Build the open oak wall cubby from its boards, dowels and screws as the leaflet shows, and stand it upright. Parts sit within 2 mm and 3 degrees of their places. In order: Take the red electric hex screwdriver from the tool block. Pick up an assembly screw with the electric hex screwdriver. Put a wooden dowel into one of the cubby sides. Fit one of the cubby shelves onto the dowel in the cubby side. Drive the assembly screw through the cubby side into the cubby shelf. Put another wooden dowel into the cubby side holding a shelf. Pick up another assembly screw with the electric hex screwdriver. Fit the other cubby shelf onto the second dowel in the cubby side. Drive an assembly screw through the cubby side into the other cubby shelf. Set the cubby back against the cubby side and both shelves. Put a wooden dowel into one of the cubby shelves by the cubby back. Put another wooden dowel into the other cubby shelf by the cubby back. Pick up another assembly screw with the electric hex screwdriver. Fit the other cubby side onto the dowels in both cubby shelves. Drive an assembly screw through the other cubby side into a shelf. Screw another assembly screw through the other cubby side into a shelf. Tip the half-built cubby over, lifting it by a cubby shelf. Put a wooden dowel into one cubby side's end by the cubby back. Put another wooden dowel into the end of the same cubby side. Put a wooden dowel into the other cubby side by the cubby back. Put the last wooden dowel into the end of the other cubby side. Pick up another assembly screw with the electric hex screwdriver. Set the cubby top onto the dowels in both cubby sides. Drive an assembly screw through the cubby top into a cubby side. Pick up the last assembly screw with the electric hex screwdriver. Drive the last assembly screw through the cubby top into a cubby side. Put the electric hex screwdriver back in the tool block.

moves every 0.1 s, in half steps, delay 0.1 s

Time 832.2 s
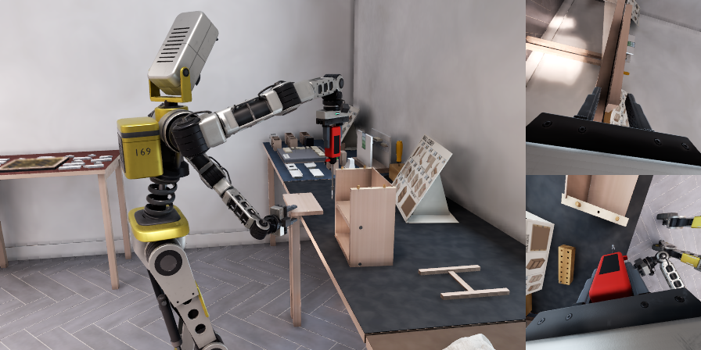C515 R553586652500600501417500444042e510537594 L522660694563500577500400500044e442618687

hold
hold
L500500500500500500460
L500500500500500500460
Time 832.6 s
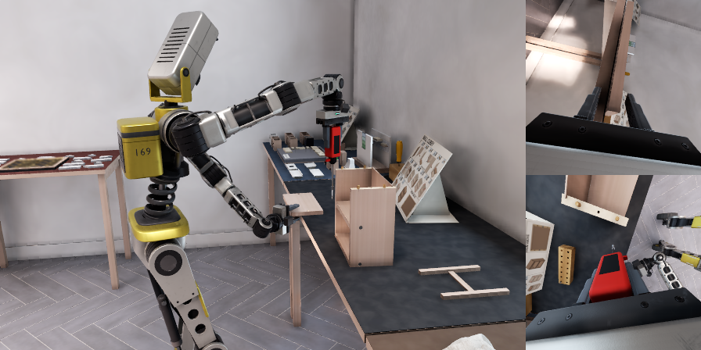C515 R553586652500600501417500444042e510537594 L524660696563500577500400500044e442618687

L498500499498500499461
L498500499
hold
hold
hold
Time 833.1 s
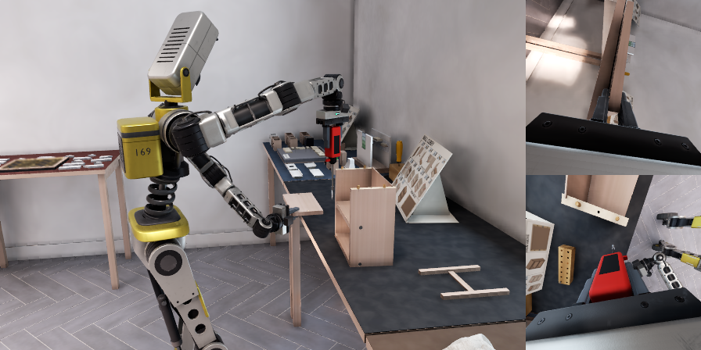C515 R553586652500600501417500444042e510537594 L524660696563500577500400500016e442618688

L498482499
L498466499500504500500
L494460498501514498500
L487464494504526498500
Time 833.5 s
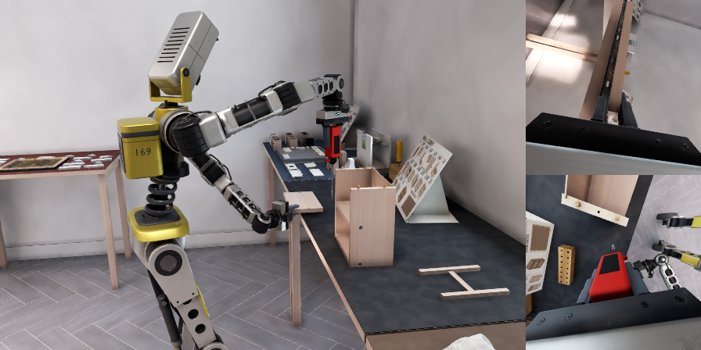C515 R553586652500600501417500444042e510537594 L524656695566502575501400502016e441617691

L482474493504534498500
L484484494504534498500
L484492494503534497500
L485496495503534497500
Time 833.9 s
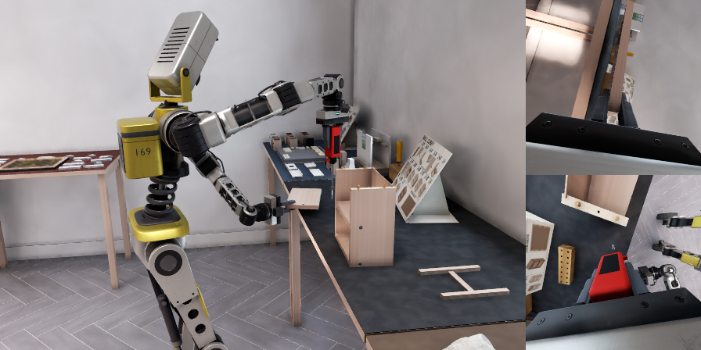C515 R553586652500600501417500444042e510537594 L520652694583502556501400502016e434612706

L486498498503534497500
L489496498503534497500
L489496501503534497500e487468536
L490496502503534497500
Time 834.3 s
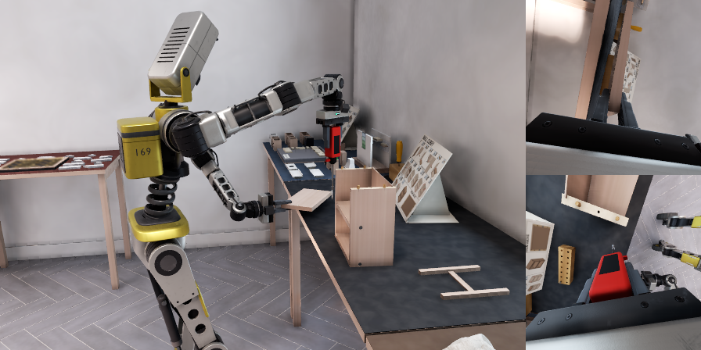C515 R553586652500600501417500444042e510537594 L517652693595502531501400502016e428606716

L492496503503534497500
L493498505501534496500
L495496506501534496500
L498496506501534496500
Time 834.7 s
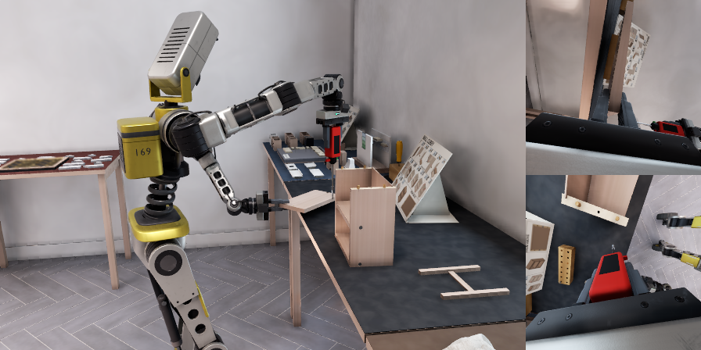C515 R553586652500600501417500444042e510537594 L515652694600501503501400502016e425599723

L501496508501532496500
L501496508501532496500
L503496508501534496500
L506498508501534496500
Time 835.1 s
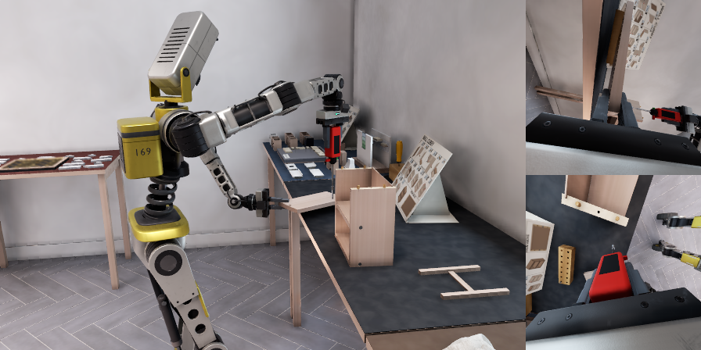C515 R553586652500600501417500444042e510537594 L515652695597501476501400501016e425593727

L509498508501532496500
L509502508500532494500
L511510509500532494500
L512518508500528497500e533532465
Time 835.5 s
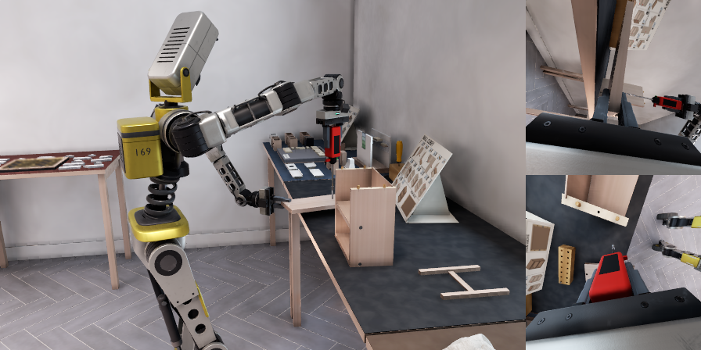C515 R553586652500600501417500444042e510537594 L517653697587500451500400500016e431590726

L509516505500520497500e522536466
L505510504498514496500e516532469
L503504503e509520481
Le502508494
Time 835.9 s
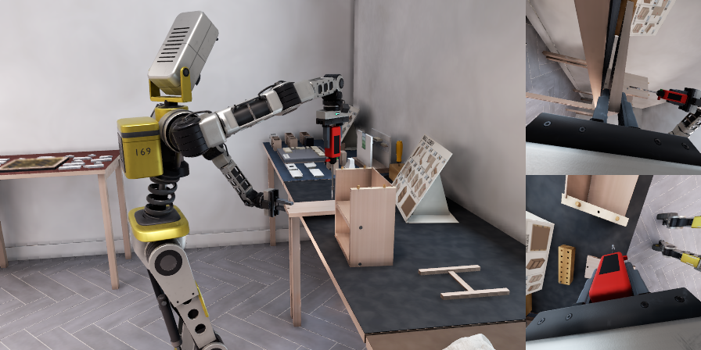C515 R553586652500600501417500444042e510537594 L519657699578500438500400500016e437597719

L500496500500500497500
hold
L500498500498502496500
L500506500
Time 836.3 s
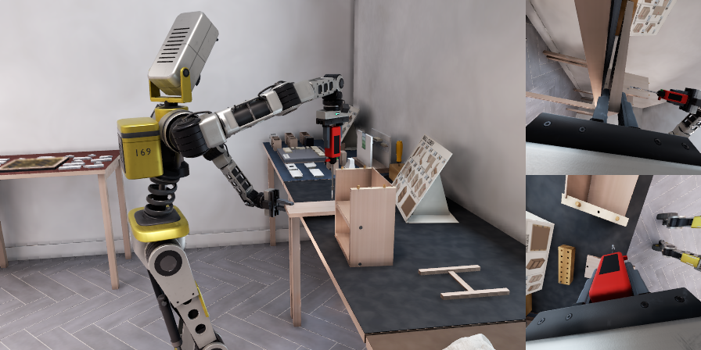C515 R553586652500600501417500444042e510537594 L519657699578500438500400500016e438597718

L498512499498502496500
L497512500
L498510499
hold
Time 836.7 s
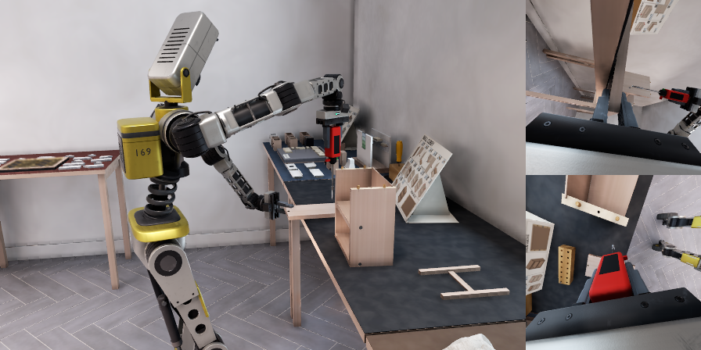C515 R553586652500600501417500444042e510537594 L519660699577499437500400501016e439601714

L498498499
hold
hold
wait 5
L498496499500500500528
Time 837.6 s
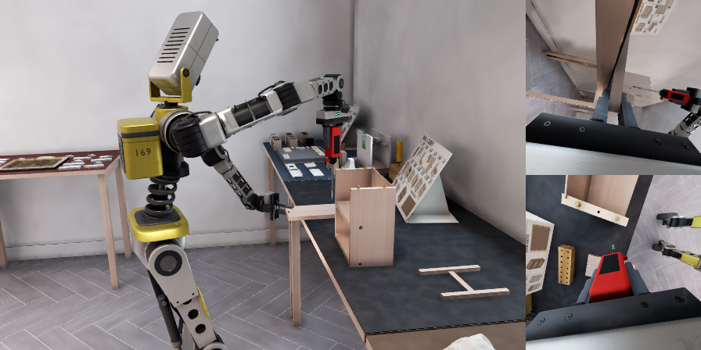C515 R553586652500600501417500444042e510537594 L519660699578499437500400501016e439602713

hold
hold
hold
hold
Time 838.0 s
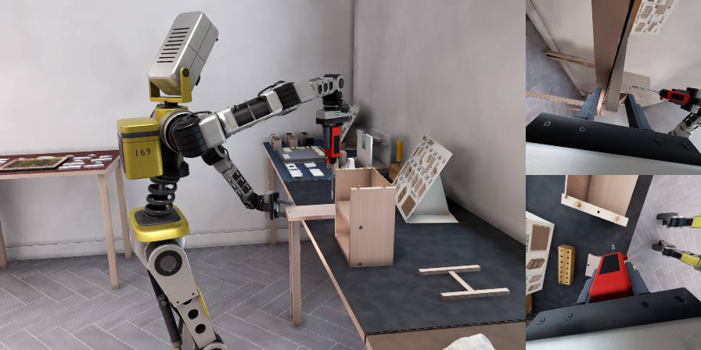C515 R553586652500600501417500444042e510537594 L519660699578500437500400501044e439601714

hold
L493500505
L484500513
L469502524
L457502534
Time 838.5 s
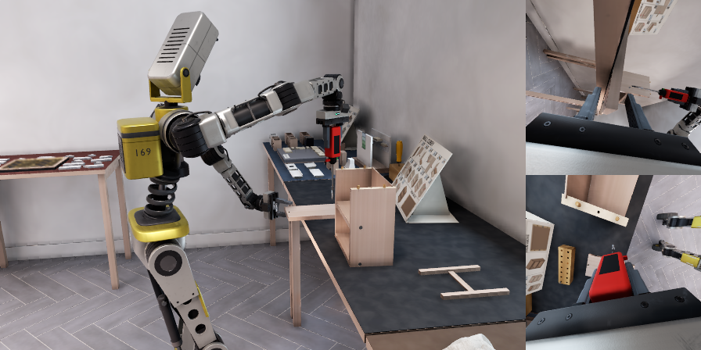C515 R553586652500600501417500444042e510537594 L518660700578499437500400501044e438601715

L456500536
L465500528
L480500517
L492500506
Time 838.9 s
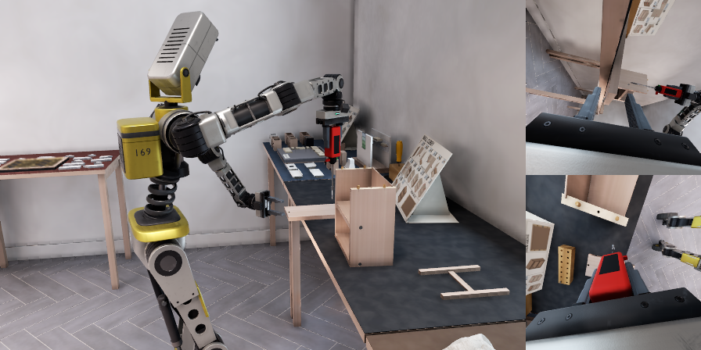C515 R553586652500600501417500444042e510537594 L509660707578499437500400501044e433600718

hold
L500498500
hold
R493498496 L497502503500498500500
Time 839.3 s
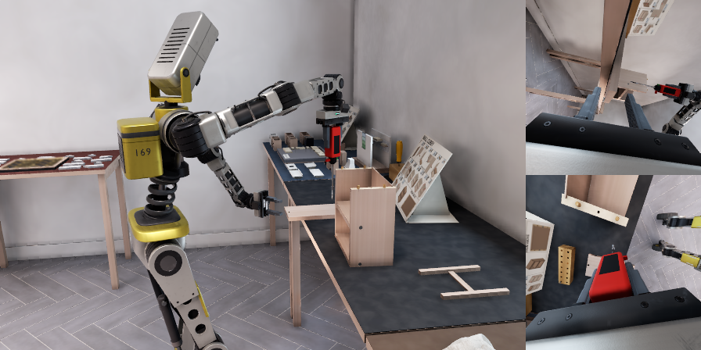C515 R553586652500600501417500444042e510537594 L508660708578499437500400501044e433600719

R479498487 L493510505500492500500
R468490467 L486520507500484500500
R462476443 L478528510501474498500
R463464423 L475534510500468497500
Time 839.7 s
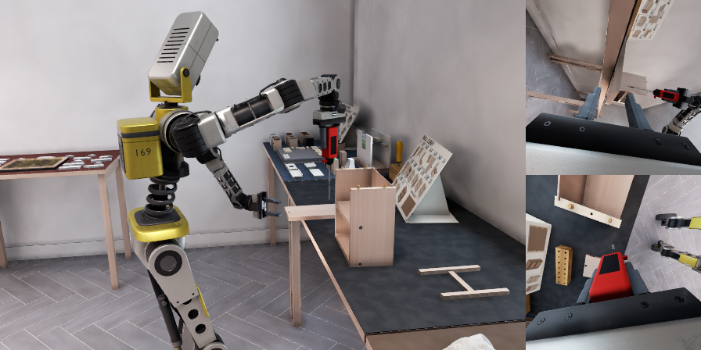C515 R549586648501600500417501444042e512534586 L506662709581499442500400501044e431601719

R469458413 L476540506500466497500
R480454409 L480542499500466497500
R493454407e491472413 L484542491498464499500
R510458406e487480420 L487540484498464499500
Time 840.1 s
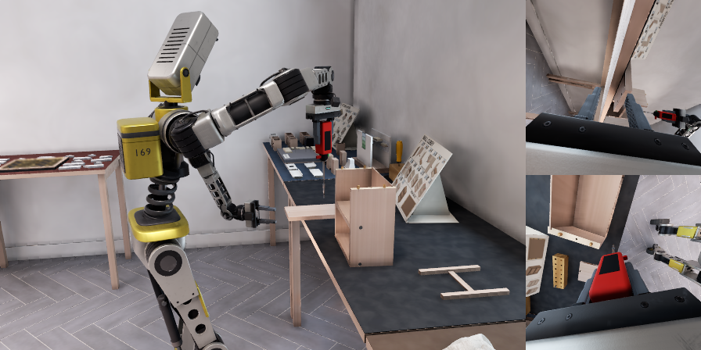C515 R543577630501600501417501444042e513526564 L501671710593497464497400500044e423606718

R527462407 L490536478500466500500
R543472416 L492530475499466502500
R557480428 L496524470497464500500
R555488445 L499518467499464502500
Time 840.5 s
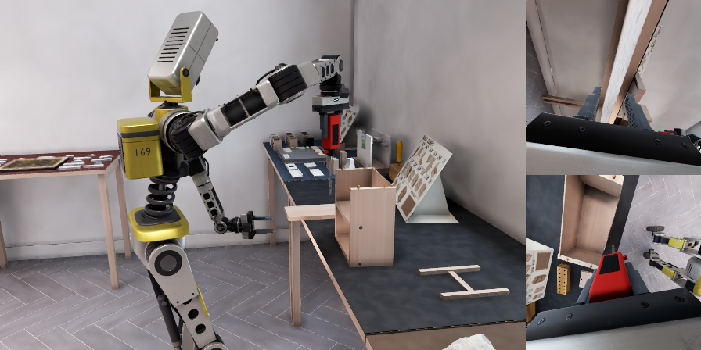C515 R548570610500600501417501444042e511524549 L499679706599497490497400501044e419613713

R546496465 L499512465499464502500
R528498482 L500504466499464502500
R511498494 L502496464500466503500
L502490467500466503500
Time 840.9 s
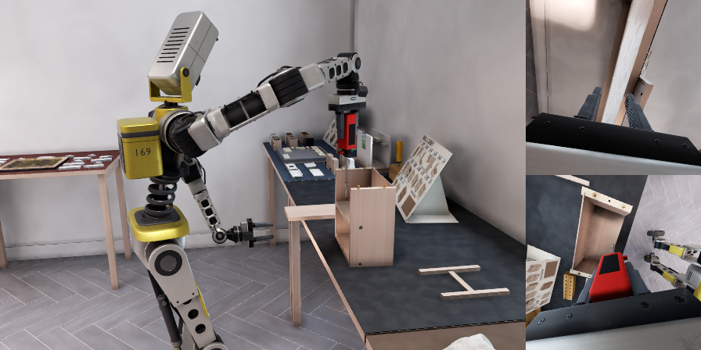C515 R558569601500600501417500444042e511526547 L499682698598498518498400501044e416619706

L501484469499464502500
L501478469500464500500
L501474472502466501500
L498470475502466501500
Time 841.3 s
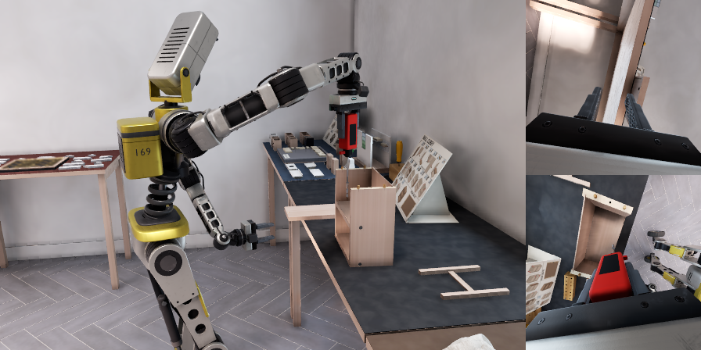C515 R558569601500600500417500444042e511526547 L499678691590500544499400501044e415624699

L498466477500464500500
L497464479500464500500
L497460479502466501500
L494458482502466501500
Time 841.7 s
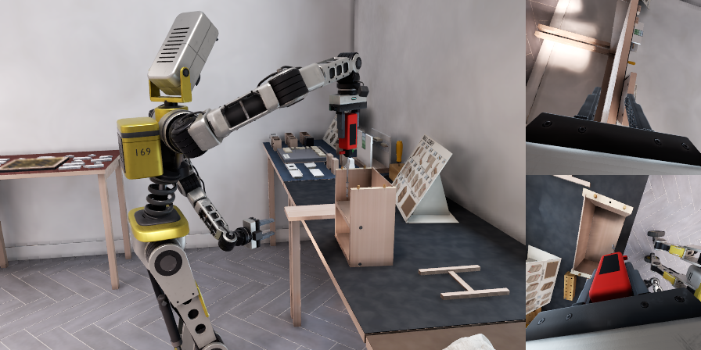C515 R558569601500600501417500444042e511526547 L499671686575500566500400501044e417627690

L495458485500468500500
L495464488500472500500
L495474490500480500500
L497484495501488498500
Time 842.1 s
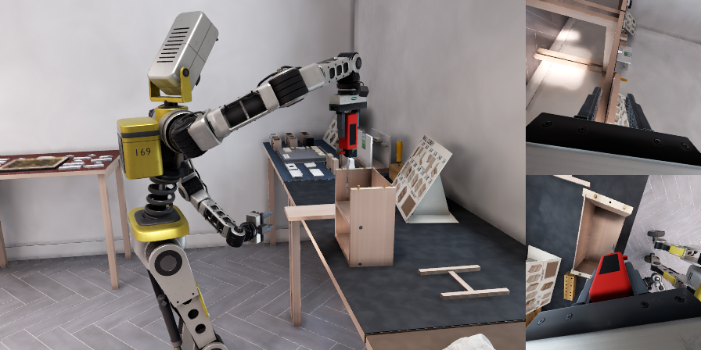C515 R558569601500600501417500444042e511526547 L498662682557501582501400501044e420629682

hold
hold
L500500500500500500500
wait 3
R500496503 L501502498
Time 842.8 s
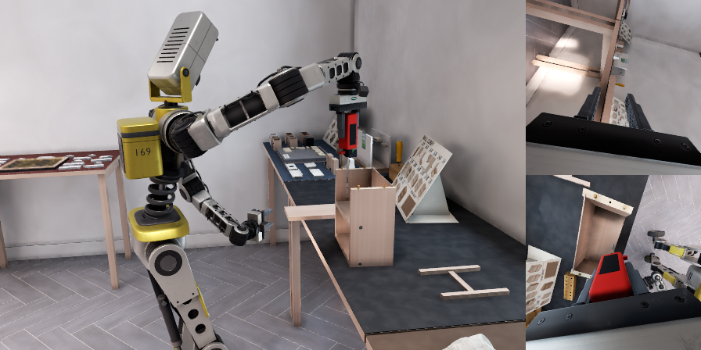C515 R558569601500600501417500444042e511526547 L497660682552500585500400500044e422629680

hold
hold
hold
B498500495
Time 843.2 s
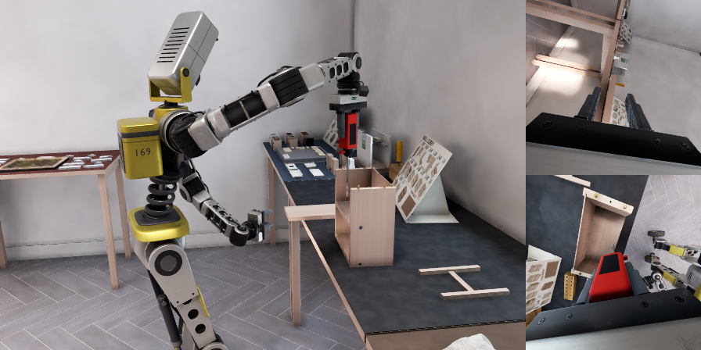C515 R558568602500600501417500444042e511526548 L497660681552500585500400500044e422629679

B491500481
R500496497 B482501464
B477501455
R495496496 L498498499 B479501459
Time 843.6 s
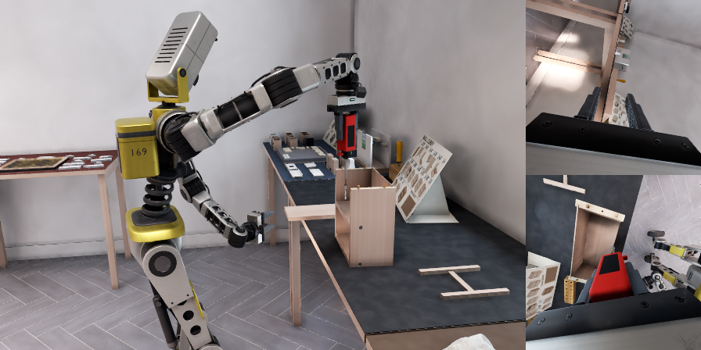C515 R554569592500600500414500449042e504526541 L498661675557500582501400500044e422629677

B487500474
hold
R503498505
hold
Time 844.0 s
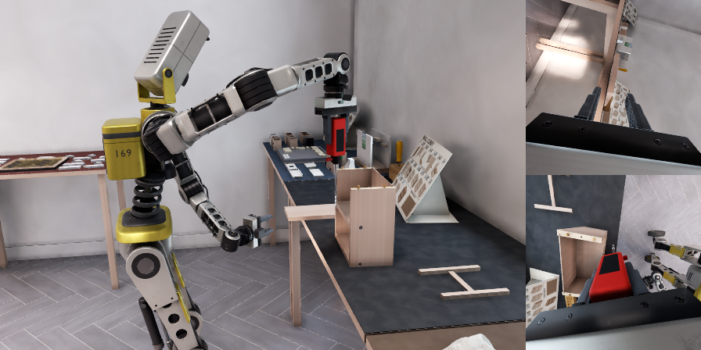C515 R546568577501600501410501456042e492526531 L497660665564500577500400500044e422629674

hold
R498498499
L499500502
hold
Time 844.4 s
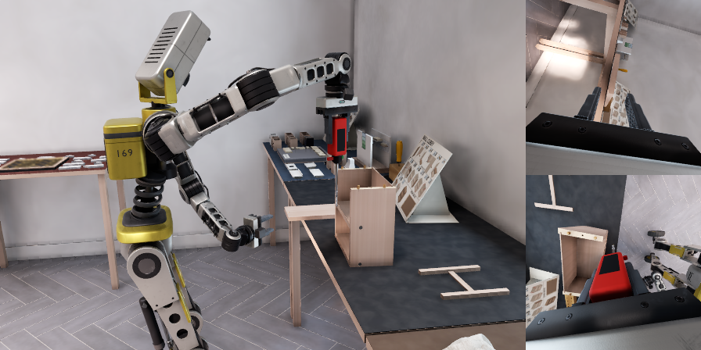C515 R547568578500600501410501456042e493526532 L498660666563500577500400500044e422629674

hold
hold
L513500503
L529500509
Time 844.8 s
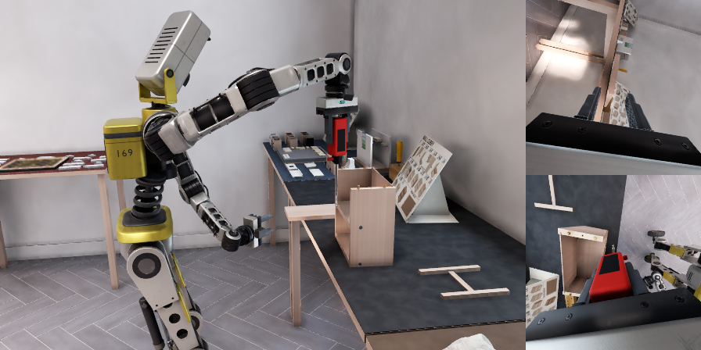C515 R547568578500600500410500456042e493526531 L498661666563500577500400500044e422629675

L546498514
L555498516
L548500515
L535500512500500500500
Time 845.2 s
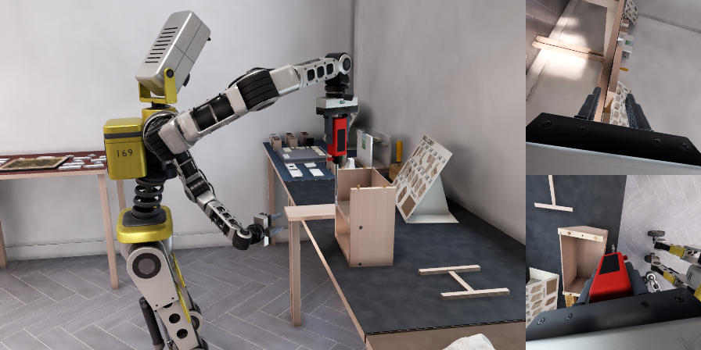C515 R547568578500600500410500456042e493526531 L508660669563500577500400500044e428628673

L519498506
hold
hold
hold
hold
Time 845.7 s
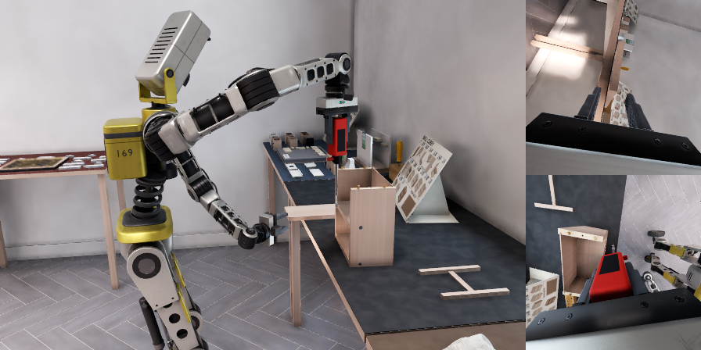C515 R547568578500600500410500456042e493526531 L511660670563500577500400500044e431627672

hold
hold
L497500500
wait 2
L500500500
hold
L506500508
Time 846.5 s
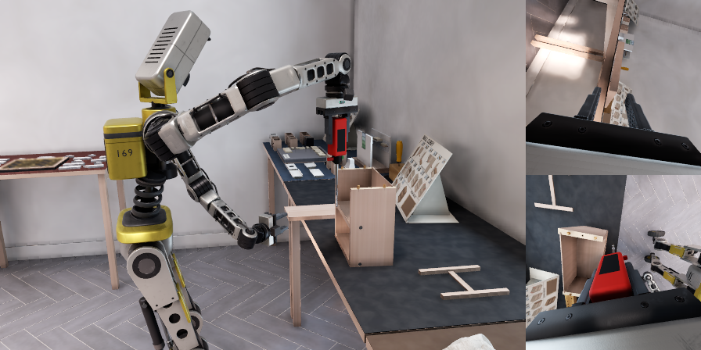C515 R547568578500600500410500456042e493526531 L511660670563500577500400500044e430627672

L517500520
L529500533498498499500
L536500544
L534500543500500500500
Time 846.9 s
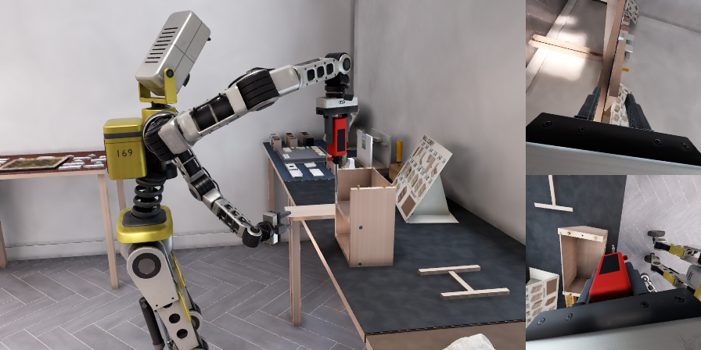C515 R547568578500600500410500456042e493526531 L516660676563500578500400500044e432626673

L528500538
L517500523
L508500509
hold
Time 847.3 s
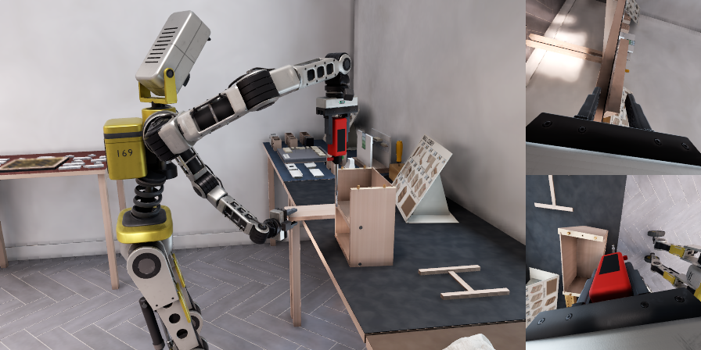C515 R547568578500600500410500456042e493526531 L521660682563500578500400500044e436624675

hold
L498500499500500500460
L500500500500500500460
L500500500500500500462
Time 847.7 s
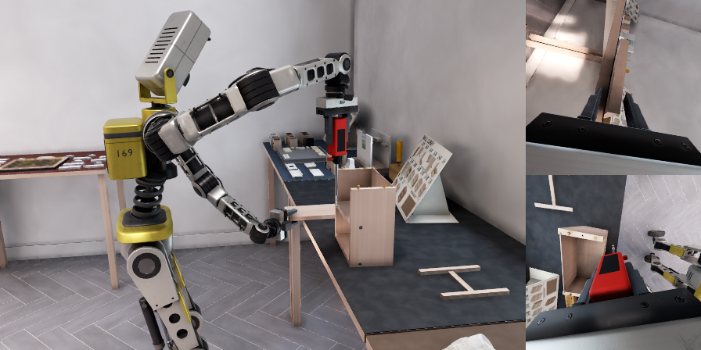C515 R547568578500600500410500456042e493526531 L521660682563500578500400500023e436624675

hold
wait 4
L500482500
L499466502500504500500
L493460505501516496500
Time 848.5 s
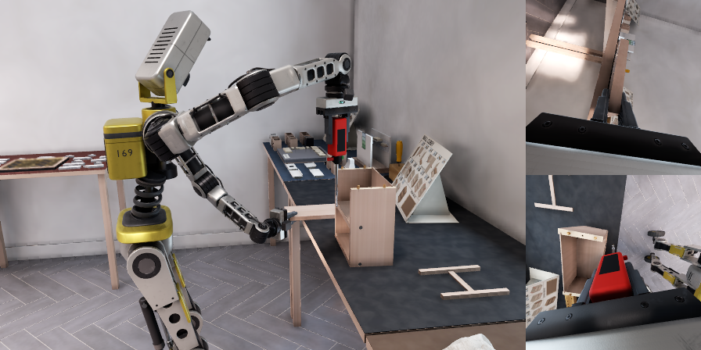C515 R547568578500600500410500456042e493526531 L521660682563501578501400501016e435624676

L487464510502526494500
L484474513503532497500
L487484512501534496500
L488492511501534496500
